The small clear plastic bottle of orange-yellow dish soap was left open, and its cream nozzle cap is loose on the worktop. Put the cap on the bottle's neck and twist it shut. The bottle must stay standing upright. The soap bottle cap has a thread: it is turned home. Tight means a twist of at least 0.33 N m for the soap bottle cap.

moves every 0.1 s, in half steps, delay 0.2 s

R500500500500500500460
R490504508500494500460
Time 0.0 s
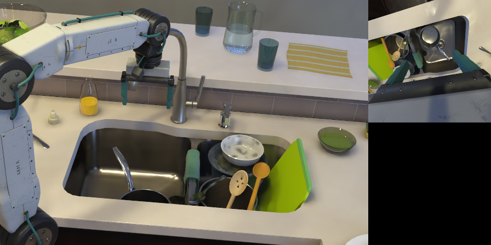C535 R490711568500600500400500505110

R476510521500486500460
R461516537500476500500
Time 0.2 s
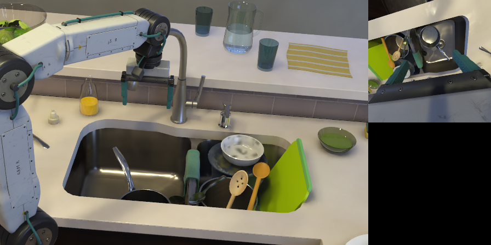C535 R489711569500600500400500503110

R446522551500468500460
R436526561500466500461
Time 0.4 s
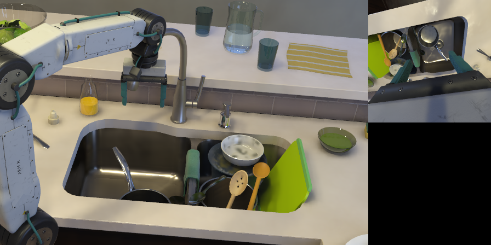C535 R485713573500600500400500495070

R431528564501466501500
R428530567501464501500
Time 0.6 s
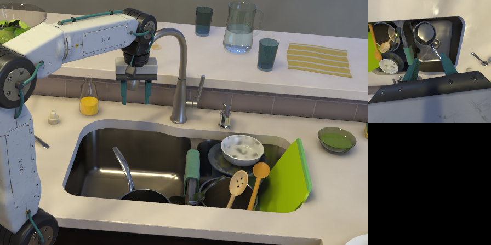C535 R478716580500600499402500481031

R428530567500464500500
R427530569500466500500
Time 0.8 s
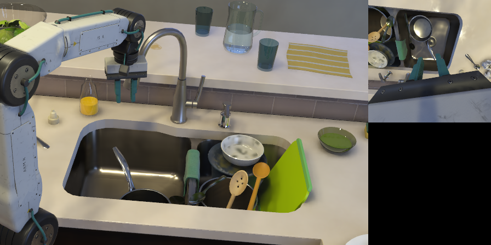C535 R470719587500600500405500468031

R427530569501466501500
R430530568501464501500
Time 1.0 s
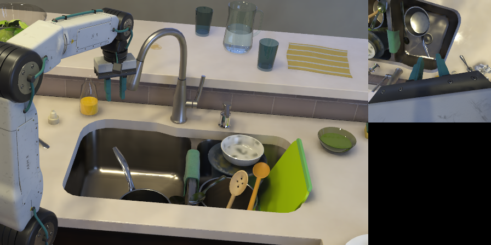C535 R462723595501600499410500456031

R430530568501464501500
R428530567501466501500
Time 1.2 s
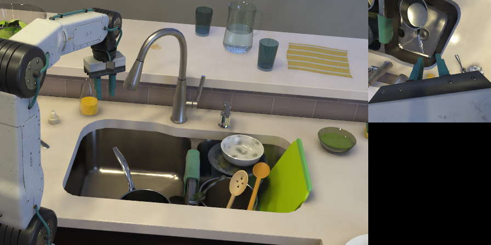C535 R454726603501600499417500444031

R427532569501466501500
R430532568501464501500
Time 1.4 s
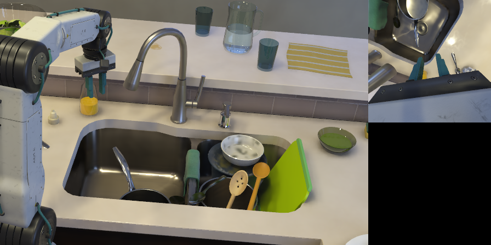C535 R446729610501600500426500433031

R431536567501464501500
R430540566500464500500
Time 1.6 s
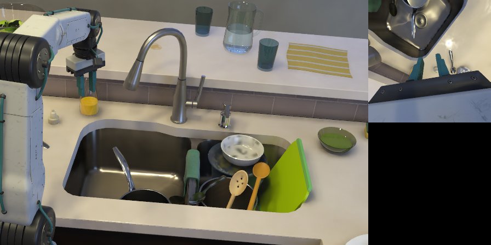C535 R438733618500600500435500424031

R432542566500466500500
R434548564501466501500
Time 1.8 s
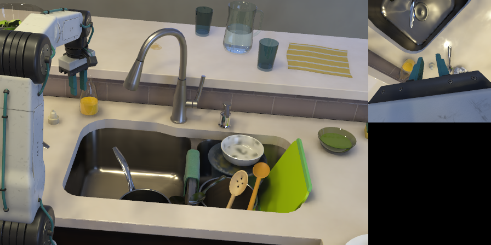C535 R430737625501600500447500415031

R436552561501464501500
R439558558501464501500
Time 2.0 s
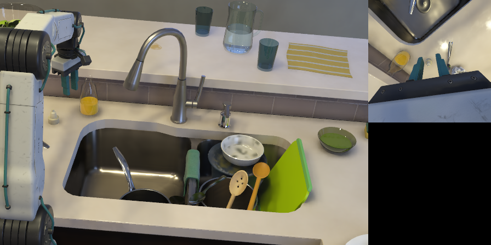C535 R423743632501600500458500409031

R444560552501466501500
R455560543500474500500
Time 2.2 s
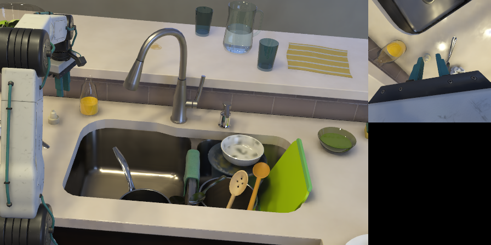C535 R416749639500600500472500404031

R466554534
R476546524
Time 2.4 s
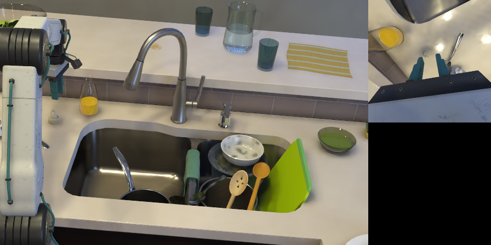C535 R411756644501600499482500402031

R482534516
R489522509501500501500
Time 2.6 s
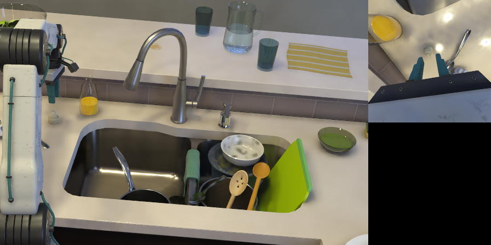C535 R408761647501600499483500401031

hold
hold
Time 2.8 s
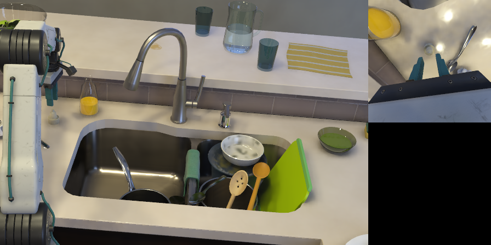C535 R407764648500600500483500401031

hold
hold
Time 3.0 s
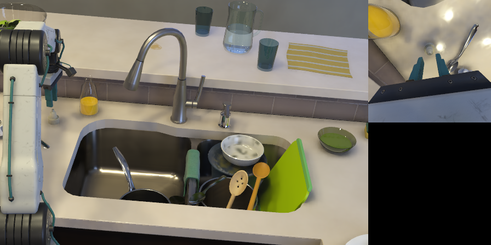C535 R407764648500600500483500401031

R501512499
R501528499
R501540499
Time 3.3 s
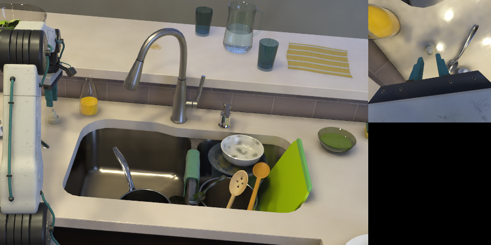C535 R407765648500600500483500401031

R501544499
R500542500
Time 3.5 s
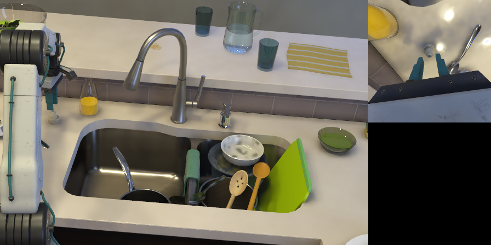C535 R407768648500600500483500401031

R500536500
R500524500
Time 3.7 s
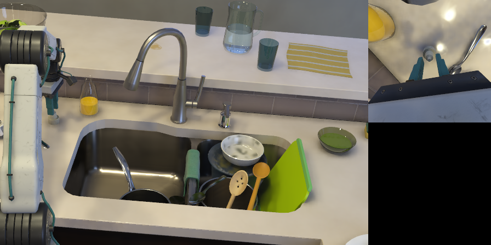C535 R407773648500600500483500401031

R500514500
R500506500
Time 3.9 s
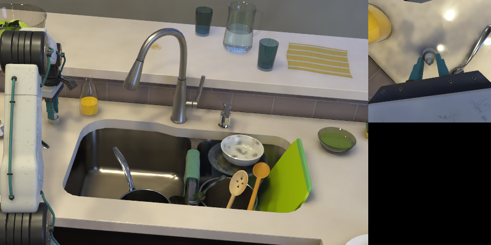C535 R407777648500600500483500401031

hold
R500500500500500500469
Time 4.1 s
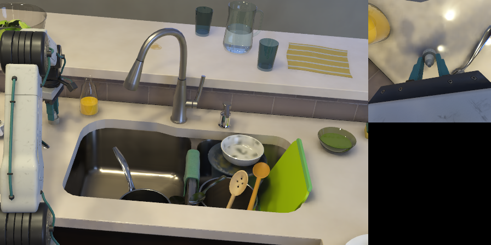C535 R407778648500600500483500401031

hold
hold
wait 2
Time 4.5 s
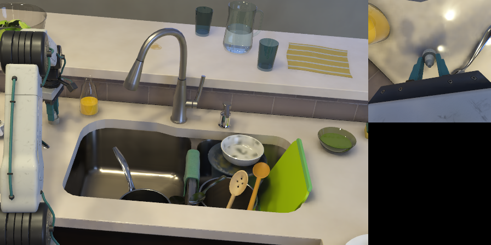C535 R407778648500600500483500401031

hold
hold
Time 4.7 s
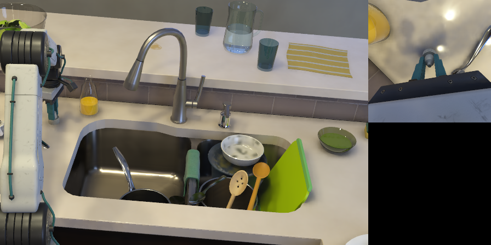C535 R407778648500600500483500401022

hold
R500486500500496500500
R503468500500490500500
R504446501500484500500
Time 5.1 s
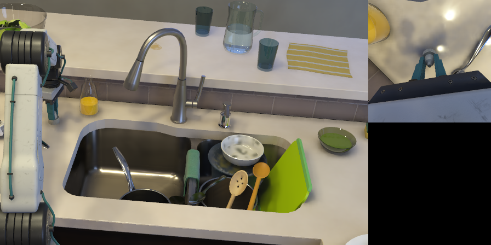C535 R407778648500600500483500401022

R506430505500482500500
R506420505500482500500
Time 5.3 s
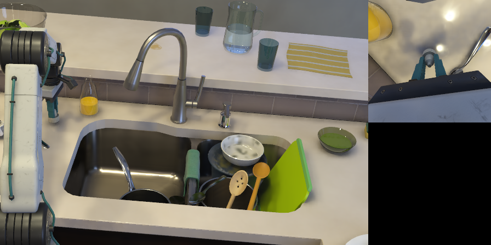C535 R407773648500600500488500401022

R507420504499482501500
R509418505499480501500
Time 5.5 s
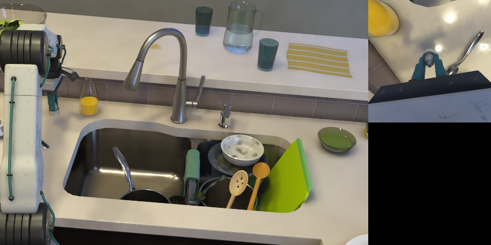C535 R408765649500600500495500400022

R515420511500480500500
R525424517500482500500
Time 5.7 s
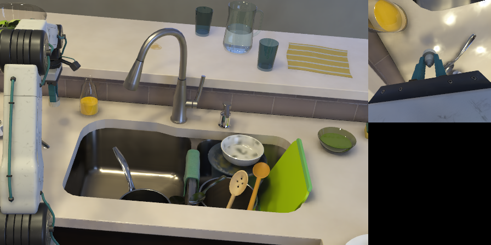C535 R409758649500600500501500400022

R534432525500482500500
R547452535500482500500
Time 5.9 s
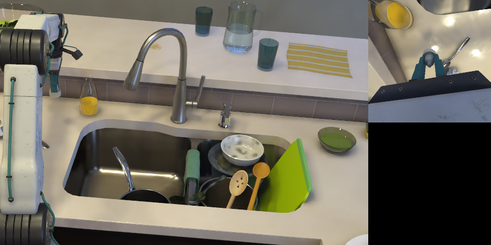C535 R411747651500600500510500401022

R557470541500480500500
R562490545500480500500
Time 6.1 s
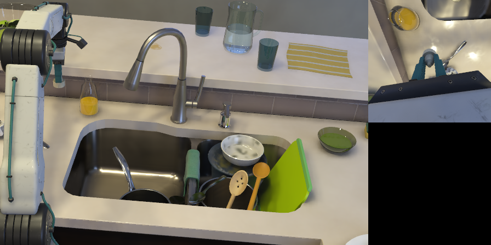C535 R415740654499600500517500402022

R559500545501482499500
R551506539501482499500
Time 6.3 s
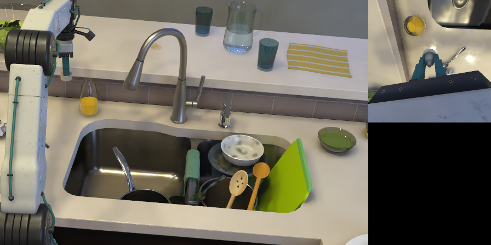C535 R422737658499600500525500403022

R540508528500482500500
R526510519500484500500
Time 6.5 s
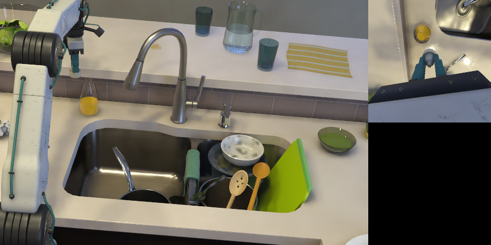C535 R428738663499600500532500405022

R516510512500488500500
R507506507501494499500
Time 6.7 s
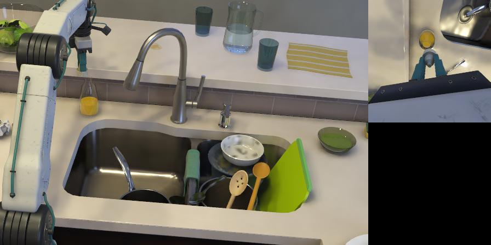C535 R432739666499600499538500408022

hold
hold
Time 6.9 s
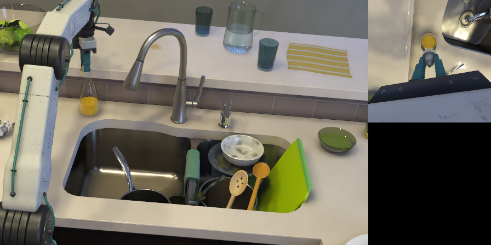C535 R434740667499600500542500409022

R504502501
R509506502
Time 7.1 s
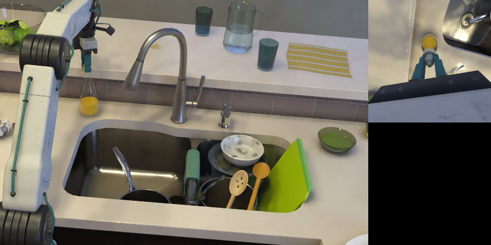C535 R434740667500600500542500409022

R506508503
R501508501
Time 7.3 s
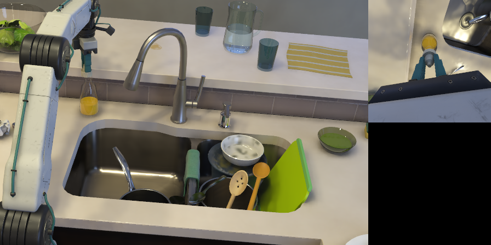C535 R434740667500600500542500409022

R501512501
R500514500
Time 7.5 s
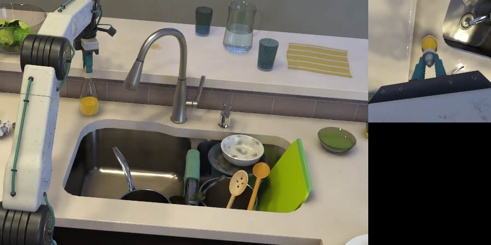C535 R435741668500600500542500409022

R500516500
R500514500
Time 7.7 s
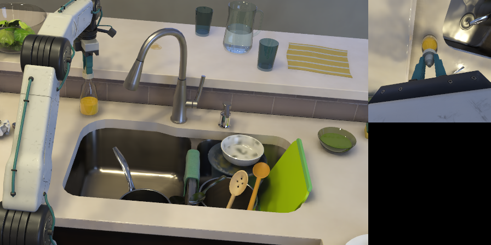C535 R435743668500600500542500409022

R500512500
R500510500
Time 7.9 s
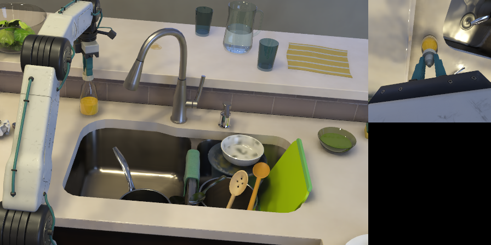C535 R435744668500600500542500409022

hold
hold
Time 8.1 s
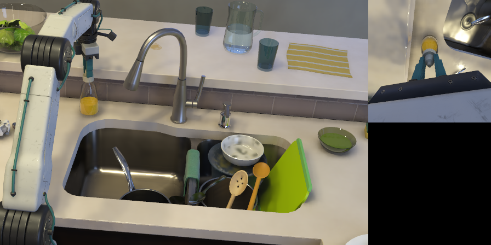C535 R435746668500600500542500409022

R500502500500504500500
R500508500500532500500
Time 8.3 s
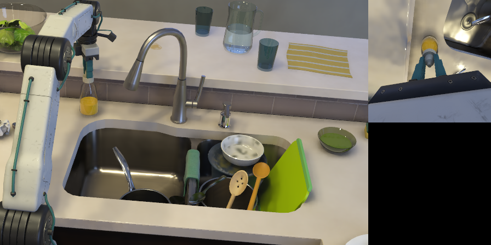C535 R435746668500600500542500409022

R500512500500564500500
R500518500500582500500
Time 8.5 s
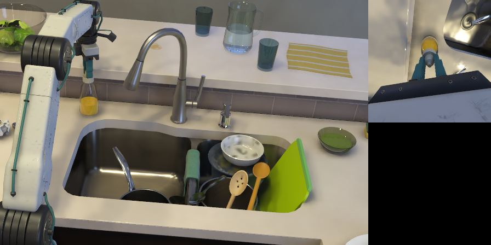C535 R435746668500600500541500409022

R500524500500588500500
R500530500499590501500
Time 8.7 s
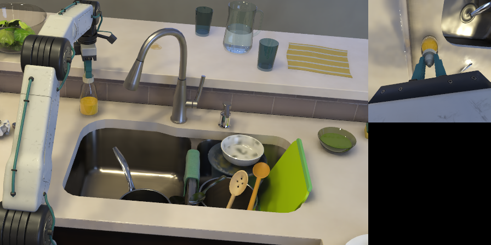C535 R435746668500600500518500402022

R500536500499592501500
R500540500500592500500
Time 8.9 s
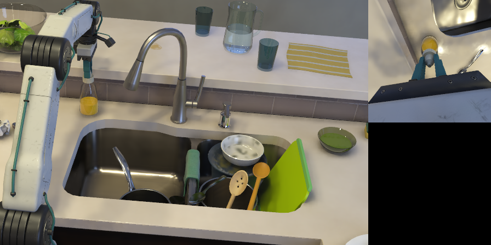C535 R435746668500600500485500401022

R500542500499590501500
R500544500497592500500
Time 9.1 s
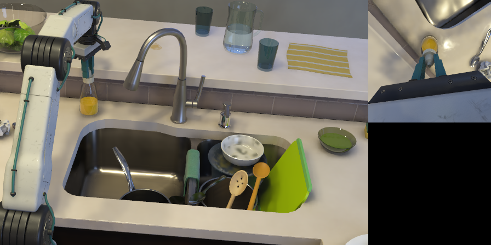C535 R435746668500600500452500412022

R499544499497592500500
R499546499497590500500
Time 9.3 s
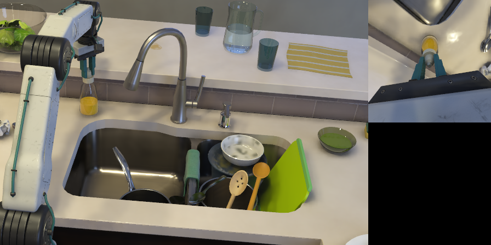C535 R435746668500600501420500440022

R500546500496590502500
R500546500496592502500
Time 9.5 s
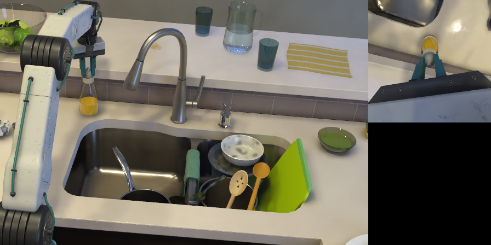C535 R435746668500600501404501471022

R499546499497592503500
R499546499497590503500
